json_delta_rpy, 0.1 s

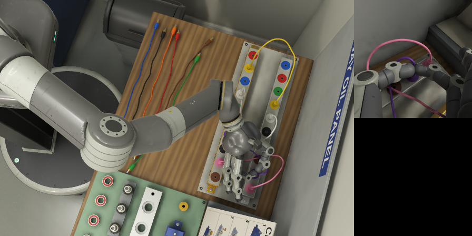R 770 -196 65, 51 -66 -55, -76 -65 7, 0, tips 0 -9 157, 30 94 176, 0 11 160, -30 94 177. Base. Camera 543 -364 1408, -2 23 -97, 99 10 0

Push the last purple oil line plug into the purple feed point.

{}
